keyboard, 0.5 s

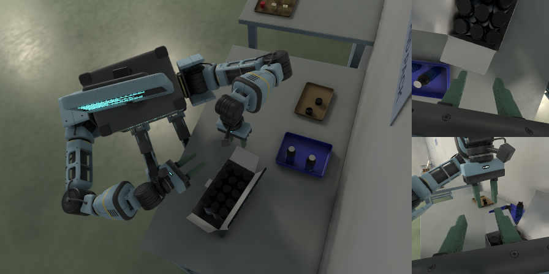R -182 1061 507, 78 10 62, 63 -16 -76, 46. L -44 1109 594, 5 100 -5, -86 7 51, 44. Base. Camera 2136, -12 86 49, 99 14 0

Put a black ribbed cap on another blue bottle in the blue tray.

R> d8 r11 w1 i9 e1 j2 L> d94 f46 w74 i1 q2 j1
